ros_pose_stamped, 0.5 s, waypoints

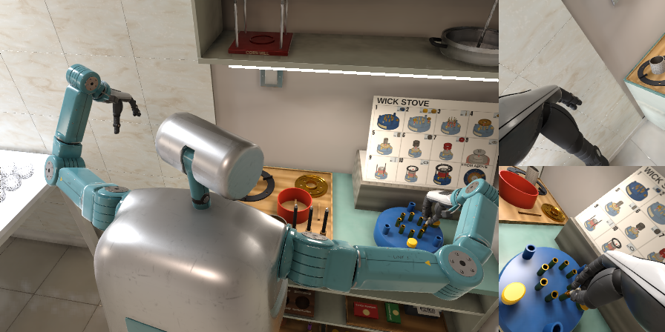R 511 -560 128, 0 0 -100, 87 49 0, 0, tips 15 37 125, 24 52 125, 7 51 126. L 432 449 357, 0 0 -100, -100 0 0, 96, tips 15 12 123, 21 -106 124, 4 -106 125. Base. Camera -368 -271 940, 74 26 -62, 32 -95 -2
right_pose: {position: {x: 0.5109, y: -0.5602, z: 0.1283}, orientation: {x: -0.505, y: -0.863, z: -0.002, w: 0.000}}
right_gripper: {position: 0.0000}
right_thumb: {thumb_x: 0.0152, thumb_y: 0.0372, thumb_z: 0.1247}
right_index: {index_x: 0.0241, index_y: 0.0523, index_z: 0.1253}
right_middle: {middle_x: 0.0067, middle_y: 0.0506, middle_z: 0.1257}
left_pose: {position: {x: 0.4319, y: 0.4490, z: 0.3567}, orientation: {x: 0.707, y: -0.707, z: 0.000, w: 0.000}}
left_gripper: {position: 0.0960}
left_thumb: {thumb_x: 0.0152, thumb_y: 0.0119, thumb_z: 0.1231}
left_index: {index_x: 0.0212, index_y: -0.1056, index_z: 0.1243}
left_middle: {middle_x: 0.0041, middle_y: -0.1062, middle_z: 0.1253}
base: {forward: 0.0000, left: 0.0000, turn_left: 0.000}

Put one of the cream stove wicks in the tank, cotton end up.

right_pose: {position: {x: 0.5111, y: -0.5586, z: 0.1178}, orientation: {x: -0.505, y: -0.863, z: -0.003, w: 0.000}}
right_thumb: {thumb_x: 0.0152, thumb_y: 0.0382, thumb_z: 0.1237}
right_index: {index_x: 0.0241, index_y: 0.0543, index_z: 0.1253}
right_middle: {middle_x: 0.0067, middle_y: 0.0524, middle_z: 0.1246}
left_pose: {position: {x: 0.4317, y: 0.4489, z: 0.3569}, orientation: {x: 0.707, y: -0.707, z: 0.000, w: 0.000}}
base: {forward: -0.0001, left: -0.0002, turn_left: 0.000}
